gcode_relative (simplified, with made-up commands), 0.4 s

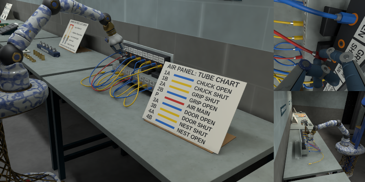R 721 -4 192, 41 -17 -90, 83 -34 44, 17, tips 0 28 101, 11 1 143, -11 1 143. Base. Camera -236 -1452 609, 56 75 -36, 81 -59 2

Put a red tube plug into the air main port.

G91 G1 X7.2 Y-7.5 Z-2.4 A1.8 B3.8 C6.7 S2.5
